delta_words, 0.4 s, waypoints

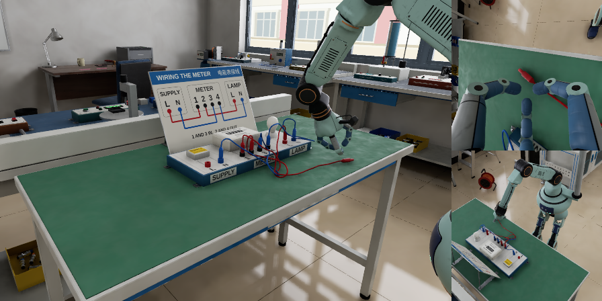R 393 372 1030, 55 82 18, -78 58 -25, 22, tips 0 -19 133, 17 10 133, -17 9 133. Base. Camera 423, 1 35 94, 100 -2 0

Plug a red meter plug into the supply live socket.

R right 29 down 42 away 10 cw 1 open 1t500500500i500500500m500500500
